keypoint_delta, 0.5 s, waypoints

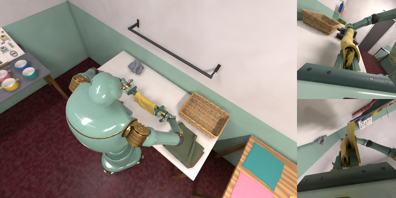R 99 1145 617, -76 10 64, -64 -25 -73, 17. L -23 1147 713, 77 10 -64, -60 -26 -76, 17. Base. Camera 1288, 5 86 51, 100 -6 0

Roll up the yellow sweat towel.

R500500499498500497504502503 L498500502502503502496501495 B499606498
